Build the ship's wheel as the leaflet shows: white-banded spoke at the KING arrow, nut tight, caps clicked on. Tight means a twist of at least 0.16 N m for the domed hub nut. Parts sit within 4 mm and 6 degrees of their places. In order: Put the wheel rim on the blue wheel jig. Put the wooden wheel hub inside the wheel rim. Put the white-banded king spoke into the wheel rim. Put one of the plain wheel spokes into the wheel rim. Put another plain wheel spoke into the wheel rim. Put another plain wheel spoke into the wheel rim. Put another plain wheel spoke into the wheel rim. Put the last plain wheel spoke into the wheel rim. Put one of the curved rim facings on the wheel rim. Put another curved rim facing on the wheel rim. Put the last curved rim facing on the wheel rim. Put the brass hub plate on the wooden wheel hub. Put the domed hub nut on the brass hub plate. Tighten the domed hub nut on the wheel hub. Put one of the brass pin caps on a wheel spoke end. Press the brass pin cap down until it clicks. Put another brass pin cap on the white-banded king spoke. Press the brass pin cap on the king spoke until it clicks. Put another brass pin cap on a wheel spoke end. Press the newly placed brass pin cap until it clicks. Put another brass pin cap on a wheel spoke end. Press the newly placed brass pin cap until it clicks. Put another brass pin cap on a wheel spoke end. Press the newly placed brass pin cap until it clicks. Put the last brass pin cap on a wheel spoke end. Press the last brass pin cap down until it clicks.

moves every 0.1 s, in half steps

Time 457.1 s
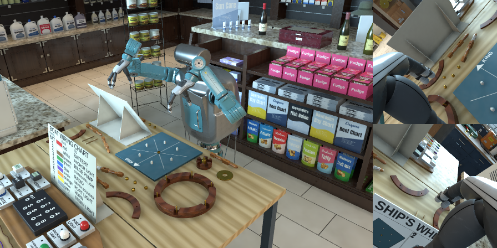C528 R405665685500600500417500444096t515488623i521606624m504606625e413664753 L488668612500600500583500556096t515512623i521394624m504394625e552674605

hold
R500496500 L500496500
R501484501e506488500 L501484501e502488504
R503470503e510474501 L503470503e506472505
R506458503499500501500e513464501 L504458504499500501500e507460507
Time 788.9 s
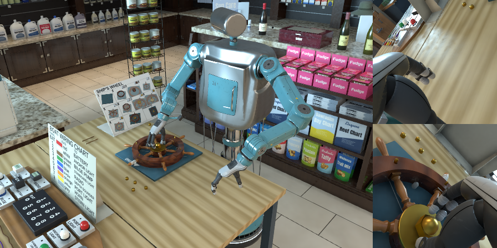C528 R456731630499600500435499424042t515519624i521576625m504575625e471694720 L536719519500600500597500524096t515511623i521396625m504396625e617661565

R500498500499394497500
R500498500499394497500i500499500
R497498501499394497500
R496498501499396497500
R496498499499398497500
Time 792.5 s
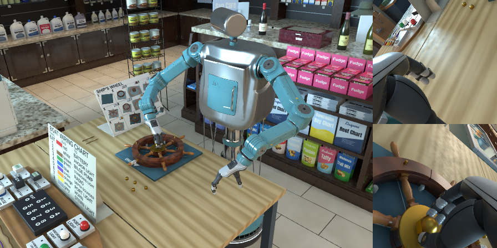C528 R456731630500600500530500405025t515527624i522566625m504566625e454678723 L536719519500600500597500524096t515511623i521396625m504396625e617661565

R499502502500604500500
R500502500499608502500
R500502500499612502500
R500502500499614502500
R498500499499616502500
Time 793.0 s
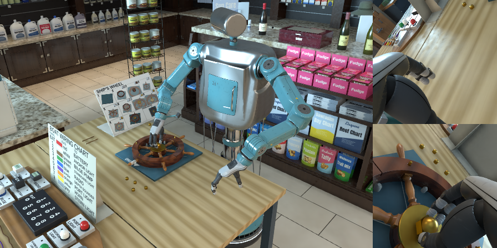C528 R456731630500600500446500416024t515527624i522566625m504566625e467691722 L536719519500600500597500524096t515511623i521396625m504396625e617661565

R498500499499618502500
R499500502499608502500
R499500502502590501500t503517495m500495498
R500500500502560501500
R502500501501528503500t502515496i499490497m500496498
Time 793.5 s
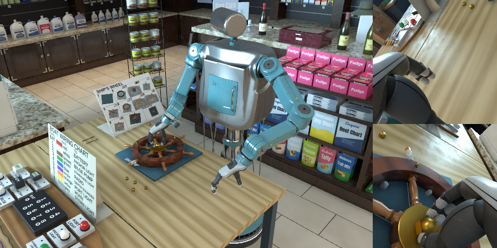C528 R455731630500600500400500495024t515526624i522565625m504565625e483700703 L536719519500600500597500524096t515511623i521396625m504396625e617661565

Rt502512497i499492498m501497499
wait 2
Rt502511497i499491497
Rt501508498i499493498m500497499
Rt500503500i500498500m500499500
R500500500500498500500t500499500i500501500m500501500
R500500500500490500500t500499500i500501500m500502500
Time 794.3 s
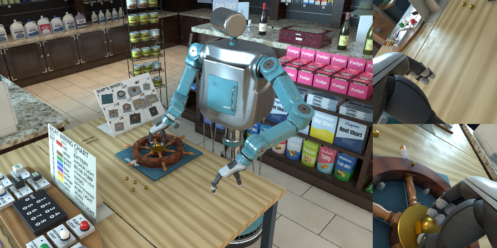C528 R455731630499600500400499497028t516525624i522567626m504566626e484700702 L536719519500600500597500524096t515511623i521396625m504396625e617661565

R500500500500480500500t500498500i500502500m500502500
R500500500500458500500t500498500i500502500m500503500
R500500500501436498500t500495500i500506500m500507500
R500502500501416498500t500495500i500507500m500508500e444476575
R500502500499402497500i500505500m500505500
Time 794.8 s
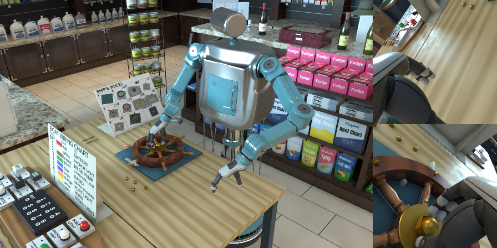C528 R455731630499600501416500446040t515520624i522574626m504575626e476697713 L536719519500600500597500524096t515511623i521396625m504396625e617661565

R500500500499396497500
R500498500499394497500
R500498500498394499500
R497500501499394497500
R497500501499396497500
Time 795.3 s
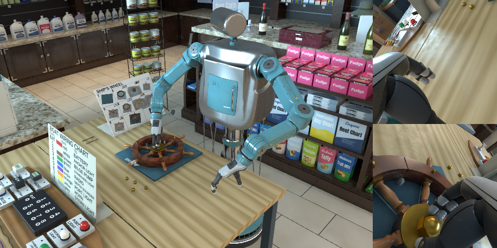C528 R456732630499600501496501400042t515519624i522575626m504575626e459683726 L536719519500600500597500524096t515511623i521396625m504396625e617661565

R496498501499398497500
R498498499499398497500
R499496497499396497500
R499498497499394497500
R501498498501394498500
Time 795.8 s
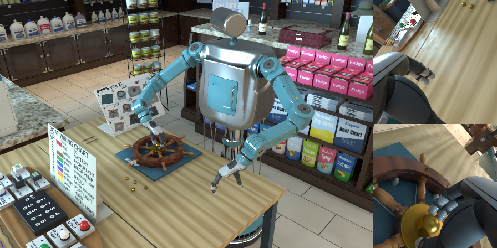C528 R455731630500600499579500438042t515519624i522575626m504575626e452675713 L536719519500600500597500524096t515511623i521396625m504396625e617661565

R503498499501394498500
R501498498503396499500
R501498498502410501500
R500496500502428501500
R500498500502458501500
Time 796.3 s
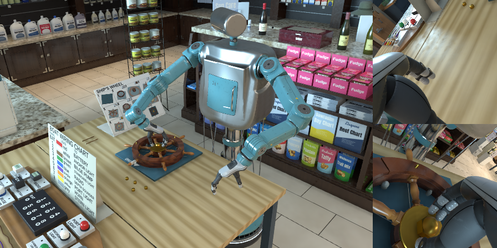C528 R455731630501600499600499508042t515519624i522575626m504575626e455669688 L536719519500600500597500524096t515511623i521396625m504396625e617661565

R500500500502484501500
R500500500
hold
hold
Rt500505500i500493499m500494499
hold
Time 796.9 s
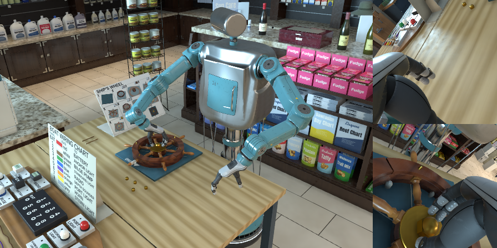C528 R455731630501600500599499515036t515521624i522572625m504572625e456668685 L536719519500600500597500524096t515511623i521396625m504396625e617661565

R500500500500498500500t500505500i500494500m500495500
Rt500504500i500496500m500496500
R500500500500500500500t500504500i500501500m500495500
R500500500500502500500t500504500m500499500
R497500501500504500500t500502500i499497500m500499500
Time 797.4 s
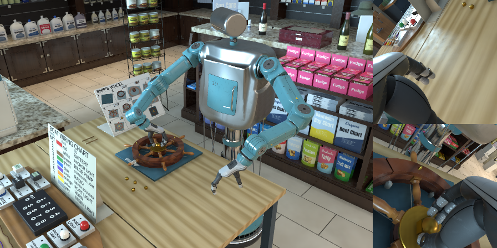C528 R455731630501600500599499516029t516525624i522570625m504568626e456668685 L536719519500600500597500524096t515511623i521396625m504396625e617661565

R499502502500506500500t500508498i499492499m500497499
R500502500500518500500t501514496i499488498m500493498
R500500500500536500500t502517495i500488497m500492497
R498500499500562500500t502518495i500488496m500492497
R498502499499584502500e481522591
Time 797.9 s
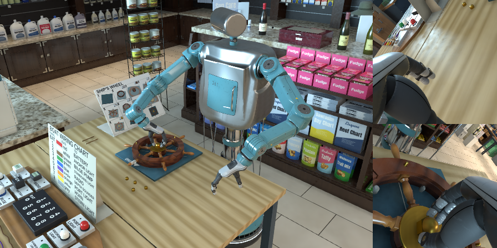C528 R455731630501600500598499481025t515527624i522567625m503567625e454671693 L536719519500600500597500524096t515511623i521396625m504396625e617661565

R497502501499600502500i499488497
R499502502500608500500m501493498
R497502501498612499500
R500502500498612499500e512522592
R500502500498610499500e529536572
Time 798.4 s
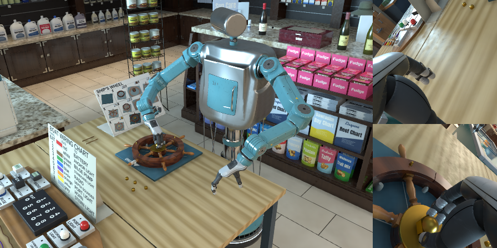C528 R456731630500600500548500412024t514528624i522567626m504566625e453677719 L536719519500600500597500524096t515511623i521396625m504396625e617661565

R500502500500606500500
R500502500499606502500e548550528
R500502500499610502500
R498502499499614502500
R498502499499614502500t504517495i499487496
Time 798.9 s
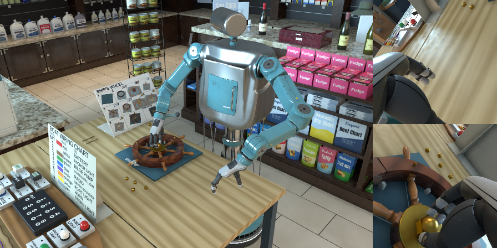C528 R456731630500600500444500417024t515527624i522567626m504566625e467690724 L536719519500600500597500524096t515511623i521396625m504396625e617661565

R498502499499614502500
R498502499501614503500
R500500500502600501500
R500500500502580501500
R500500500501548503500
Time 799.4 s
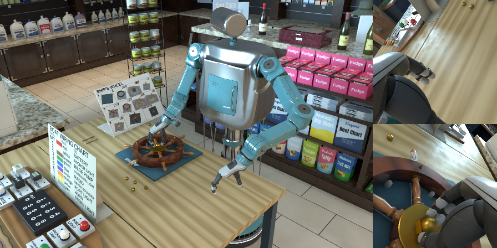C528 R455731630500600499401500488024t516527624i522566625m504565625e485701706 L536719519500600500597500524096t515511623i521396625m504396625e617661565

R500500500501520503500
R500500500502504501500
Rm500496499
hold
Rt502511497i499493498m500498499
Rt500502500i500499500m500499500
R498500499500496500500t500499500i500501500m500501500e490498505
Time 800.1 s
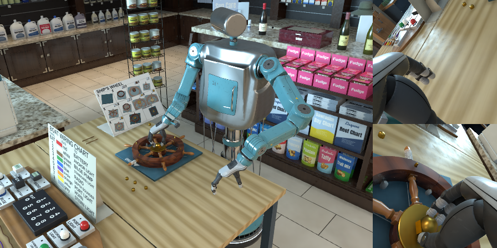C528 R455731630500600500400500492025t516526624i522567626m504566625e486701703 L536719519500600500597500524096t515511623i521396625m504396625e617661565

R498500499500488500500t500499500i500501500m500501500
R500500500500474500500t500498500i500502500m500502500
R500502500500452500500t500498500i500503500m500503500
R500502500500428500500t500494500i500507500m501508500
R499502502500410500500e440472575
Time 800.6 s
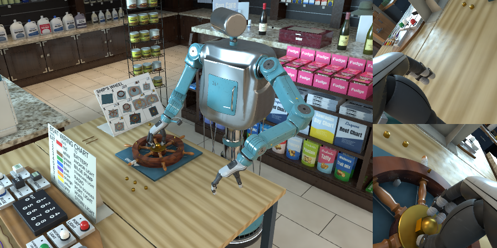C528 R455731630499600500406499466032t515523624i522570626m504569625e480699712 L536719519500600500597500524096t515511623i521396625m504396625e617661565

R499500502501398498500i499504500
R500500500499394497500t500499500
R502500501499394497500
R499500502499394497500
R497498501499396497500
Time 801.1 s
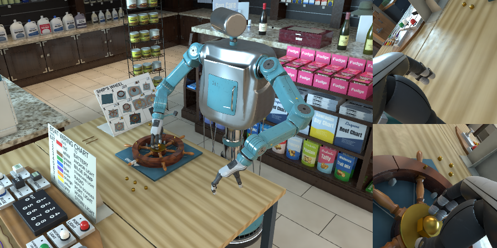C528 R456732630499600500471500404042t515518624i521575626m504575625e462686726 L536719519500600500597500524096t515511623i521396625m504396625e617661565

R498498499499398497500
R498498499499398497500
R498498499499396497500
R499498497499394497500
R501498498501394498500
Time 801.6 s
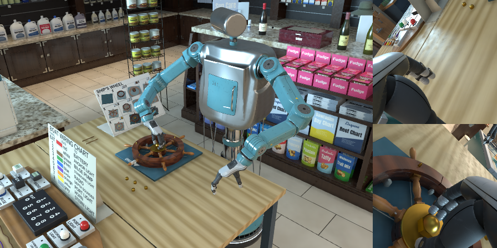C528 R455732630500600500567500426042t515519624i521575626m504575625e453676715 L536719519500600500597500524096t515511623i521396625m504396625e617661565

R501498498501394498500
R501498498501394498500
R502498501502398501500
R502498501502414501500
R500498500502436501500
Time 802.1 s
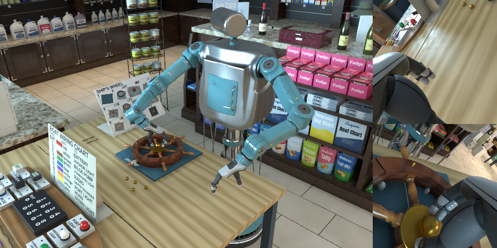C528 R455731630501600499600499507042t515519624i521575626m504575625e456670688 L536719519500600500597500524096t515511623i521396625m504396625e617661565

R500498500502466501500
hold
hold
hold
hold
Rt500504500i500495500m500496500
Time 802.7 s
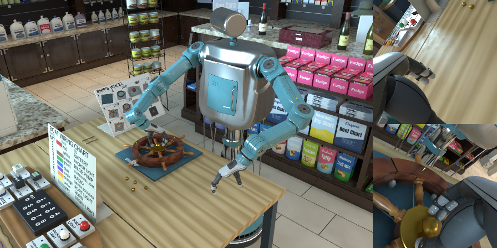C528 R455731630501600500598499522042t515519624i521575626m504575625e457668684 L536719519500600500597500524096t515511623i521396625m504396625e617661565

Rt500506500i500494500m500495500
R500502500500502500500i500494500m500495500
R500502500500504500500t500505500i500494500m500495500
Rt500504500i500494500m500495500
Rt499504500i500499500m500495500
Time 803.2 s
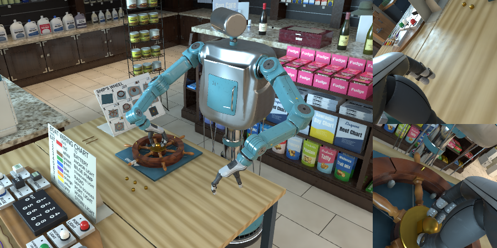C528 R456731630501600500598499520028t516525625i521568626m504568626e457669684 L536719519500600500597500524096t515511623i521396625m504396625e617661565

R498500499500502500500t500504499i500496499m500499499
R498500499500506500500t501511497i500491497m500497498
R498500499500518500500t501517495i499487496m500495497
R500500500500534500500t501517495i499487496m500494498
R500500500500558500500t502517495i499486496m500493498
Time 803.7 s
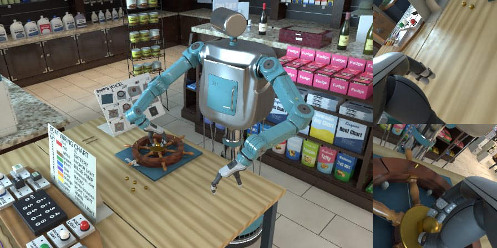C528 R455731630501600500600499502026t515527624i521567625m504568625e456670688 L536719519500600500597500524096t515511623i521396625m504396625e617661565

R498500499499580502500
R498500499499596502500e483526604
R498500499500604500500
R497500501498608499500
R497500501498608499500
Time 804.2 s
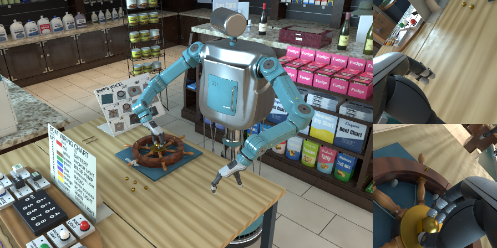C528 R456731630500600500571500429026t515527624i521567625m504568625e453677713 L536719519500600500597500524096t515511623i521396625m504396625e617661565

R497500501500606500500
R497500501500602500500e530530558
R497500501497590501500
R497500501497572501500
R496500501499544502500
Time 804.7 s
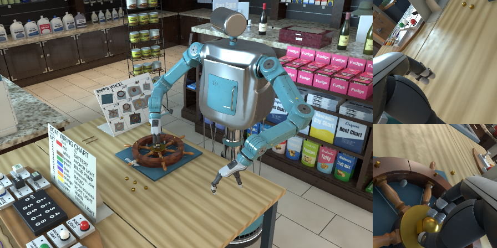C528 R456731630501600499491499400026t515527624i521567626m504568625e460683726 L536719519500600500597500524096t515511623i521396625m504396625e617661565

hold
hold
hold
R497500501502518501500t501521493i499484495m500492497
R497500501502538501500t503533487i499476491m500488496
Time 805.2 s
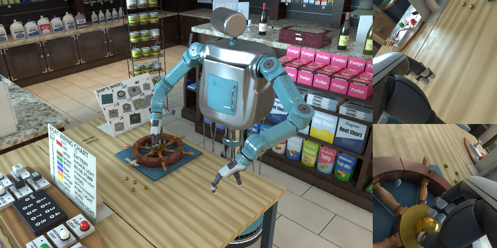C528 R456731630500600499479500402025t516527624i521567625m504567625e461685726 L536719519500600500597500524096t515511623i521396625m504396625e617661565

R497500501499556502500t504538483i499473489m500486495
R497500501499566502500t504538483i499472489
R500500500500562500500t504536485i497474490m501490496
R501500496500550500500t505529489i492479492m501495498
R501500496502528501500t509532487i490478491m501493498
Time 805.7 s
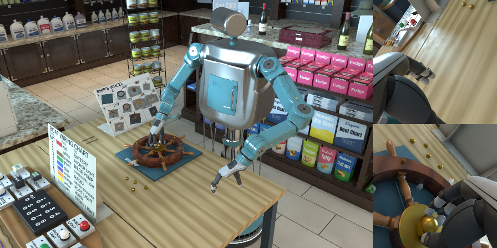C528 R456731630500600499434499425021t511528624i524565625m503563624e471694722 L536719519500600500597500524096t515511623i521396625m504396625e617661565

R499500497502510501500t511536484i494474489m501492497
R498500499t511538482i495472488m501490496
Rm501491496
R501500498i500472488
R503500497500508500500t505539482i496471487m501494497
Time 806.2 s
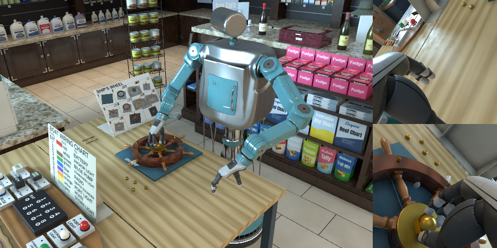C528 R455731630499600500432499427020t515528624i527565626m504561623e472695721 L536718519500600500597500524096t515511623i521396625m504396625e617661565

R504500495500526500500
R503500497500546500500
R501500498500562500500
R501500498500564500500
R501500496500556500500
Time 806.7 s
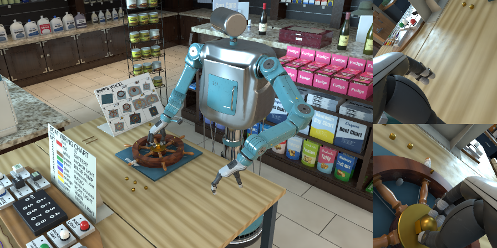C528 R455731630499600500408499460022t516528624i518566626m504562624e481700712 L536719519500600500597500524096t515511623i521396625m504396625e617661565

R501500498500538500500
R499500497500518500500
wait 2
Rt507530489i501478492m501494498
Rt502511497i501492498m500498499
R498500499500498500500t500499500i500501500m500501500
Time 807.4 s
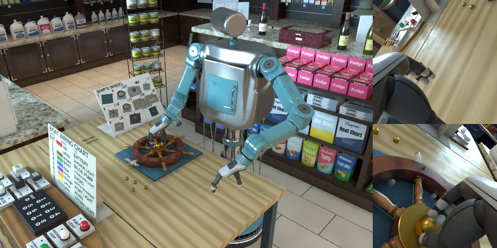C528 R455731630499600500403499477024t513526624i520566626m504563624e484701707 L536719519500600500597500524096t515511623i521396625m504396625e617661565

R499500497500496500500t500499500m500502500
R501500498501488498500t500499500i499502500m500502500
R500500500501478498500t500499500i499502500m500503500
R500502500500456500500t501495499i500506499m500506500
R500502500500434500500t501492500i501508500m500511501e452480556
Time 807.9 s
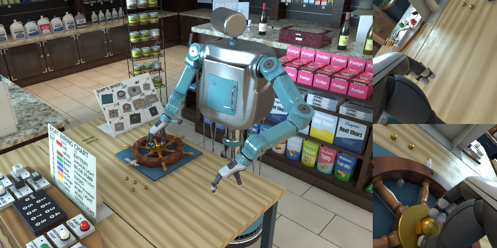C528 R455731630499600500409499459031t513523624i518570625m504568624e481700712 L536719519500600500597500524096t515511623i521396625m504396625e617661565

R499500502500412500500t501494500i502505500
R499500502500396500500t501498500m500504501
R502500501501390498500
R502500501499390497500i501500500
R500500500499390497500
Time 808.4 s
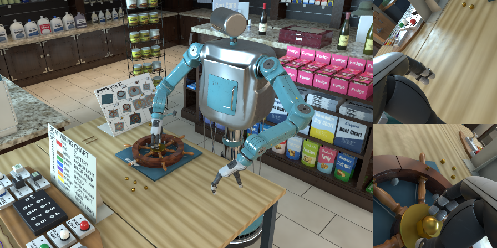C528 R456732630499600500486500401043t515518624i521575626m504575625e463687726 L536719519500600500597500524096t515511623i521396625m504396625e617661565

R497500501499392497500
R497498501499394497500
R498498499499396497500
R501498498501408498500t500501500
R501498498501424498500
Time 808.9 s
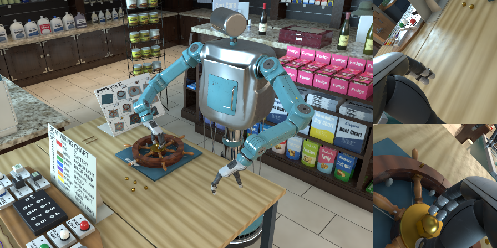C528 R455732630500600500568500427042t515518624i521575626m504575625e454677716 L536719519500600500597500524096t515511623i521396625m504396625e617661565

R503498499501452498500
R500498500501480498500
hold
hold
hold
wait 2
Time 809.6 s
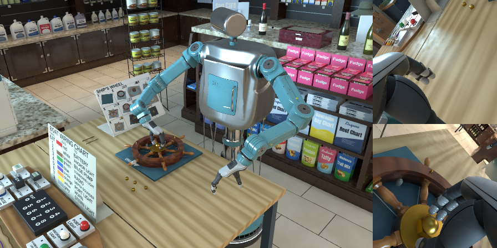C528 R455731630501600500578499438042t515519624i521575626m504575625e453676710 L536719519500600500597500524096t515511623i521396625m504396625e617661565

R502502501
hold
hold
hold
R500500500500492500500t500504500i500495500m500496500
R500500500500486500500m500495500
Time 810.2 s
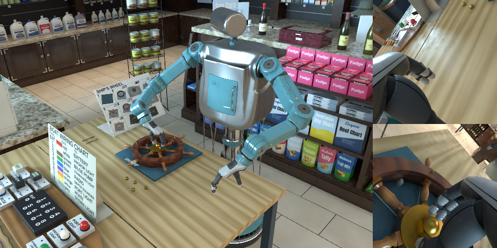C528 R455732630501600500579499439040t515519624i521574626m504574625e453676709 L536719519500600500597500524096t515511623i521396625m504396625e617661565

R500500500500484500500t500504500i500494500m500495500
R500500500500486500500t500503500i500494500m500495500
Rt500503500i500494500m500495500
Rt500503500i500499500m500495500
R497500501500504500500t500504500m500500499
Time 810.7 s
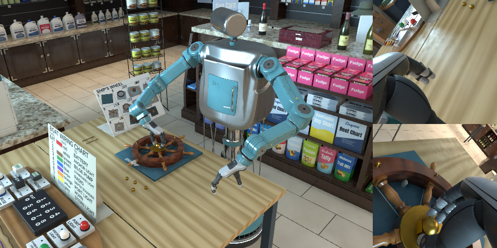C528 R456731630501600500585499447029t515524624i521568626m504568626e453675707 L536719519500600500597500524096t515511623i521396625m504396625e617661565

R497500501500510500500t500499500i500498499m500499499
R497502501500522500500t501513497i499486497m501493498
R499502502500532500500t503527490i499477492m501487496
R497500501499538502500t505538483i499472488m501485494
R497500501500538500500
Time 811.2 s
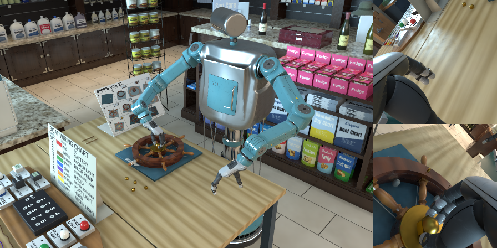C528 R455732630500600499572499430023t513528623i525565625m504565625e454677713 L536719519500600500597500524096t515511623i521396625m504396625e617661565

R499500502500524500500t507537483i495473488
Rm500490497
Rt509536484i489474489
hold
Ri490473488m501489496
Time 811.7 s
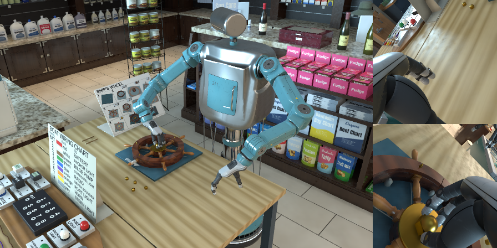C528 R455732630500600499563499423019t513529623i531563625m504563624e454677715 L536719519500600500597500524096t515511623i521396625m504396625e617661565

R503500503500508500500t510536483i489472487
R503500503500526500500
R502500501502540501500
R500500500502546501500t512537483i498470487
R500500500500538500500
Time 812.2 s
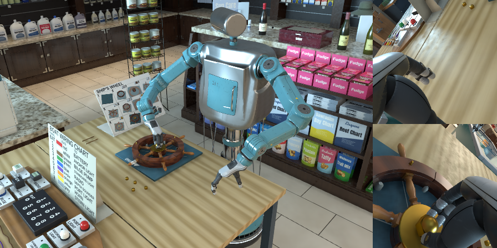C528 R455732630500600500543500410021t511528623i522566626m503563625e455678720 L536719519500600500597500524096t515511623i521396625m504396625e617661565

hold
R501500503500506500500t514537483
hold
Rt515537482i495470486
R502500501500504500500
